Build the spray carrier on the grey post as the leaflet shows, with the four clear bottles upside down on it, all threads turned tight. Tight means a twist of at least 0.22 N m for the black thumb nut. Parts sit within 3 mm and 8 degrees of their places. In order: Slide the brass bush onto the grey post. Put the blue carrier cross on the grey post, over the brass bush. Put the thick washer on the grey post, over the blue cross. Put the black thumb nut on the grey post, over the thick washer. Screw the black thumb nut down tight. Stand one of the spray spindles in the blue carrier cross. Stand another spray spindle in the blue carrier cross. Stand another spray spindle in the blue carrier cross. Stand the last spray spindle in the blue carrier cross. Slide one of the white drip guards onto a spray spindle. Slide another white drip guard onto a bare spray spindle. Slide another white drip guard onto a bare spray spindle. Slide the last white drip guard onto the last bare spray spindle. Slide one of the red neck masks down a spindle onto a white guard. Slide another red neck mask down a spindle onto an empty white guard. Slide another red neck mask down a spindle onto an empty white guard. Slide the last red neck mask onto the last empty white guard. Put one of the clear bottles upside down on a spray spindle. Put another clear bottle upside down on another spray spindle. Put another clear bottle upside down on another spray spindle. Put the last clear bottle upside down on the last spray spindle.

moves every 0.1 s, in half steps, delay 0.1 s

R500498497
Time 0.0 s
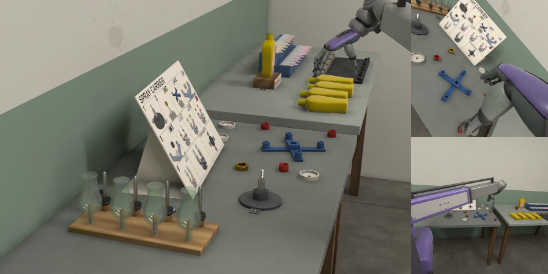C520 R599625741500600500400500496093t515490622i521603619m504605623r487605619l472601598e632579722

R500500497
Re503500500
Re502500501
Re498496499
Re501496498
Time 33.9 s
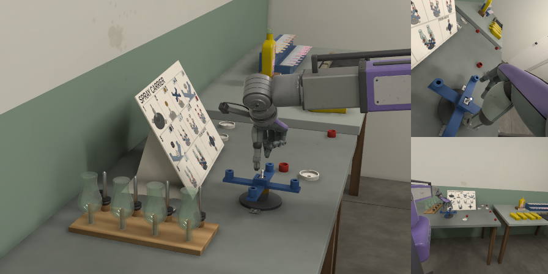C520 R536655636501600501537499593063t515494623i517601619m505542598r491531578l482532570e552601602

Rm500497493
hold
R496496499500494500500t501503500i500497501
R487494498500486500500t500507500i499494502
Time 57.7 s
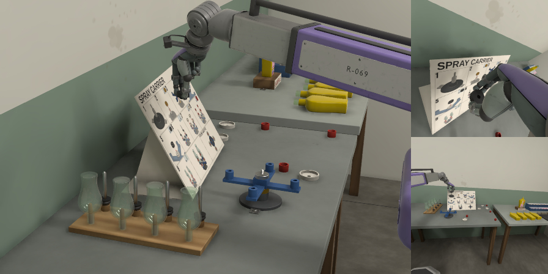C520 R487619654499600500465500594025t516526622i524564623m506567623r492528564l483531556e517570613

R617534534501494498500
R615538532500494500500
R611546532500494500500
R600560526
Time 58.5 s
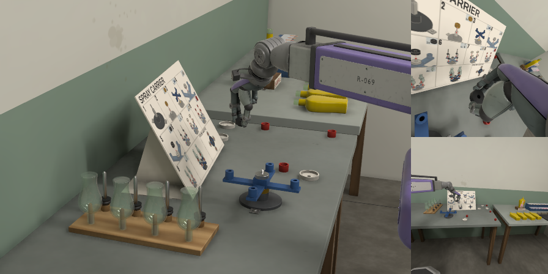C520 R523641665500600500459500591025t516526622i524564623m506567623r492528564l483531556e552588620

R504536501
Rt501512496
hold
hold
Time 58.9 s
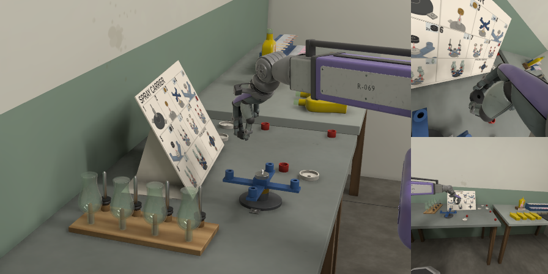C520 R524648665499600500459500591025t516526622i524564623m506567623r492528564l483531556e554596621

B497503500
B490512500
B481525500
R503494492 B473535500
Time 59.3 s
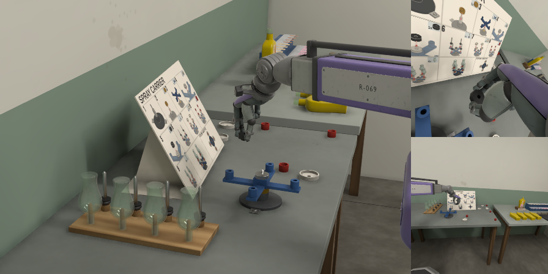C520 R526649660500600500459500591025t516526622i524564623m506567623r492528564l483531556e556596615

B469541500
B469540500
B473534501
B481524501
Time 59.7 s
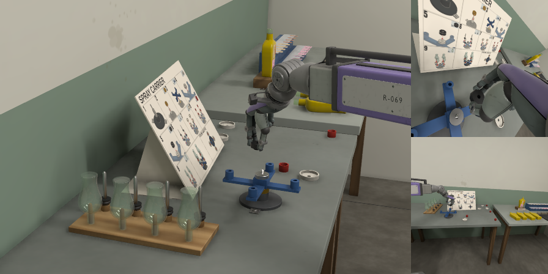C520 R533648642500600500459500591025t516526622i524564623m506567623r492528564l483531556e561596600

hold
hold
hold
hold
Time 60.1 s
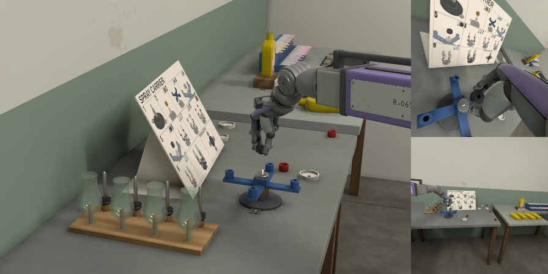C520 R534648637500600500459500591025t516526622i524564623m506567623r492528564l483531556e564596593

hold
R504506495
R506516492
R506524492
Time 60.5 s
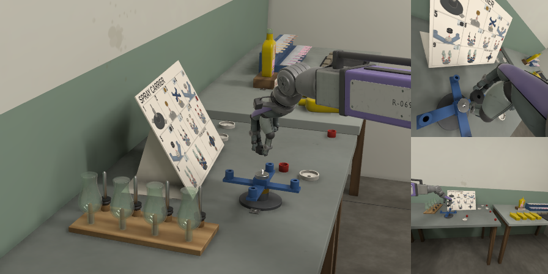C520 R534649637500600500459500591025t516526622i524564623m506567623r492528564l483531556e564596593

R503522492
R502514494
R502506497
hold
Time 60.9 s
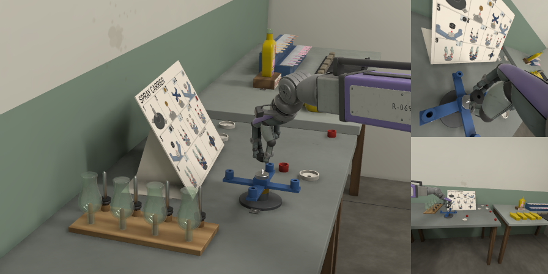C520 R535653635500600500459500591025t516526622i524564623m506567623r492528564l483531556e564599591

hold
Rt500512497
hold
hold
R498516499
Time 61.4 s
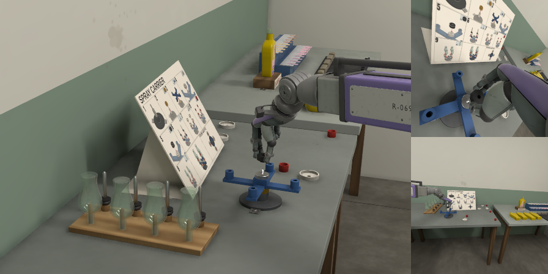C520 R535653636500600500459500591025t515526622i524564623m506567623r492528564l483531556e565599591

R498530499
R498530499
R500516500
R500508500
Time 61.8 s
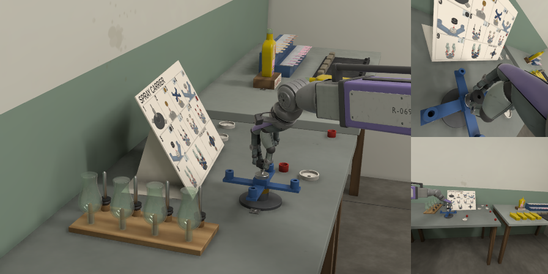C520 R535658635500600500459500591025t515526622i524564623m506567623r492528564l483531556e564603591

R500508500
hold
hold
Rt503512497
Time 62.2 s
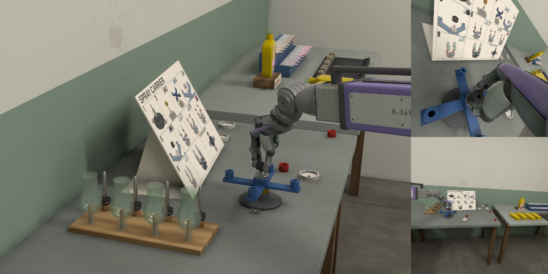C520 R535659636500600500459500591025t514526622i524564623m506567623r492528564l483531556e564604592

hold
hold
R501504498
R501508498500504500500
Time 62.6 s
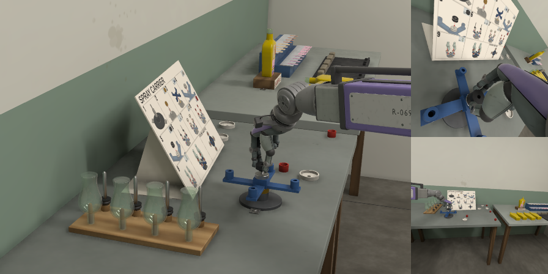C520 R535659636500600500459500591025t515526622i524564623m506567622r492528564l483531556e564604592

R501506498500528500500
R500502500498556499500
R500500500498588499500
R502500501501608498500
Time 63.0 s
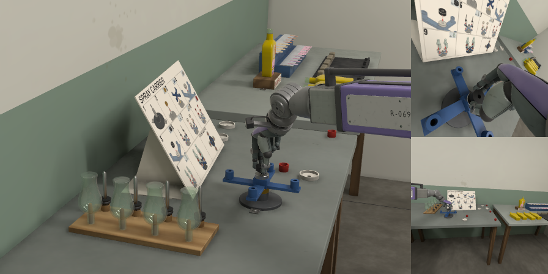C520 R535660636500600499481501598024t515527622i525564623m506568623r492528564l483531556e561605590

R502500501501618498500
R504500501501622498500
R504500501500622500500
R504500501500620497500
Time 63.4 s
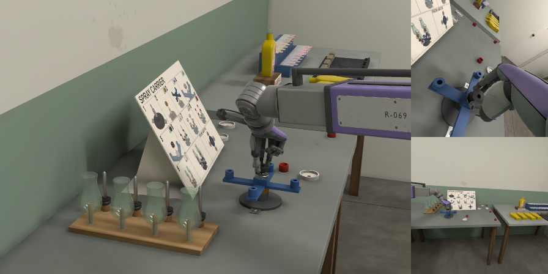C520 R535660636499600500554500584024t516527622i525564623m507568623r492528564l483531556e543606592

R506500499498622499500
R504500498498618499500t500509498i498494499m500495499
R504500498498606499500t500503500i499498500m500498500r500500499
R504498498497586498500t499500500i500501500m500501500r500500501
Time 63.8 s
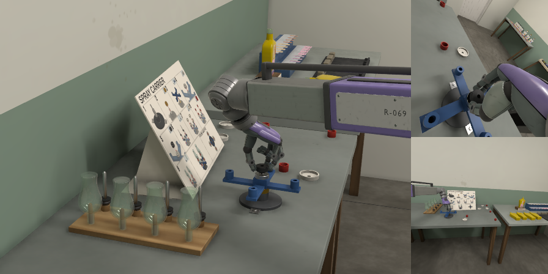C520 R536660636499600501598501522025t516526622i524564623m507567623r492528564l483531556e528606606

R502500497498554499500t500500499r499500500
Rt500500499i500501500m500502500r500500499
Rt501500500i500501500r500500499
Rt501498500i500503500m500503500
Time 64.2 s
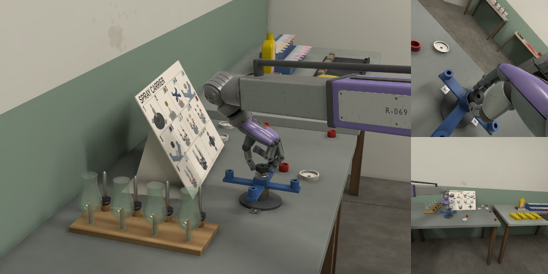C520 R536661636500600501600500491028t516524622i525566623m507569623r492528565l483531556e525607616

Rt500494500i500509499m500506500r500500503l500500503
Ri499509500r500501506l500500508
Rt499497500l500500507
R507496498t499500500i499502500r499503506l499501509
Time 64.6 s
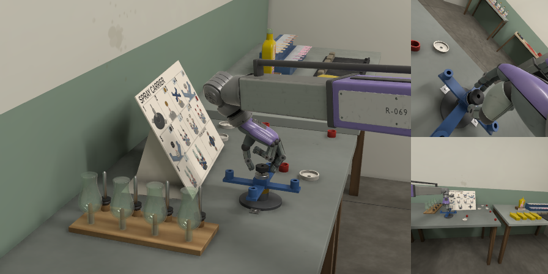C520 R536661636500600500600500491040t516519622i524574623m507574623r492529569l483530561e525607616

R515496493r499502505
R520496503500494500500r499502504l500501505
R522498521500486500500r500501503l501501504
R526498529500480500500r500500502l500501502
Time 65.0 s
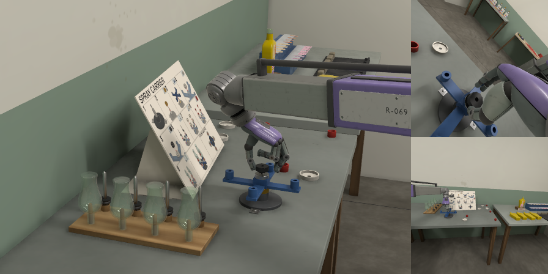C520 R539660637500600500600500495045t514515622i524575623m507575623r491532576l482531568e527606616

R534500525500480500500t501506500l500501502
R538500508500480500500t501509499r500500501l500501502
R538500493500478500500t500511499
R529498477500478500500t497513498
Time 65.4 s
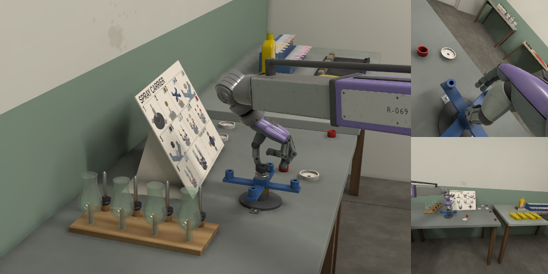C520 R544660640499600500600501508045t521515623i524575623m507575623r491532578l482532570e533606615

R518498466501476498500t493511498
R501500461501476498500t489506499
R484502464500476500500t489498500
R473502475498478499500t491494501
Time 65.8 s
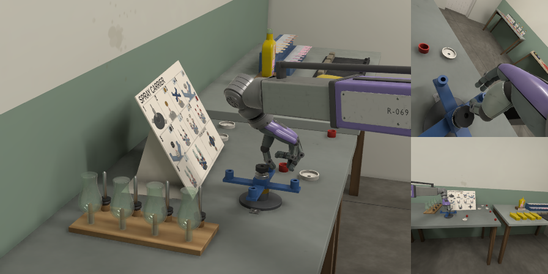C520 R546660635500600500597500522029t515531620i524575623m507575623r491532578l482532570e536606606

R465502490498478499500t495491502
R464500508500478500500t500493502
R468498524500478500500t504494501
R477498535500478500500t506495501
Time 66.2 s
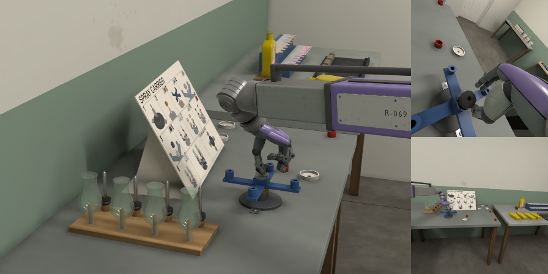C520 R540661634500600500594500535038t509522622i524575623m507575623r491532578l482532570e533606603

R488500541500478500500t508497500
R505500541502480501500t509501500
R517500537502480501500t508505500
R529498524502480501500t505507500
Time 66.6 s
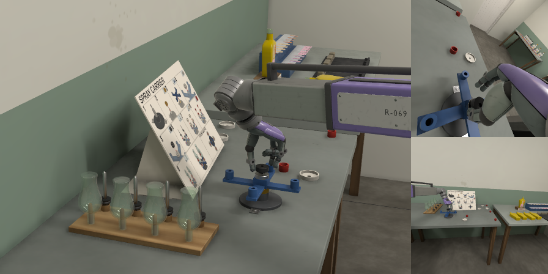C520 R538661641500600500588500548046t516514622i524575623m507575623r491532578l482532570e531606606

R536498512500478500500t502508499
R538498493500478500500t498509499
R533500479500478500500t494508499
R522500467500478500500
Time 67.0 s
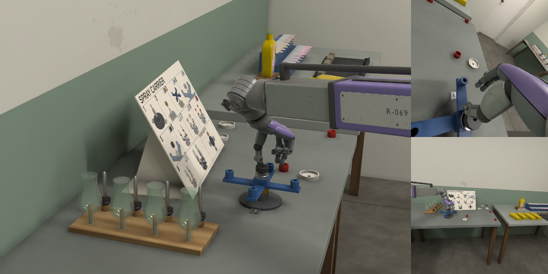C520 R543661644500600500580500560037t526523621i524575623m507575623r491532578l482532570e538606606

R507500460500478500500t489498501
R489500465500478500500t487492501
R473502473500478500500t489487502
R462502487500478500500t493485502
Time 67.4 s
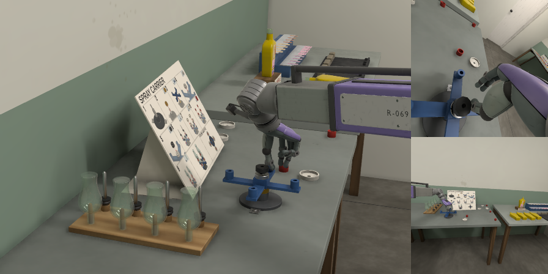C520 R544660638500600499571500570029t513531620i524575623m507575623r491532578l482532570e543606598

R457502501500478500500t498486502
R461500519502478501500t502490501
R470498530502478501500t504498501
R484498535500478500500t506502500
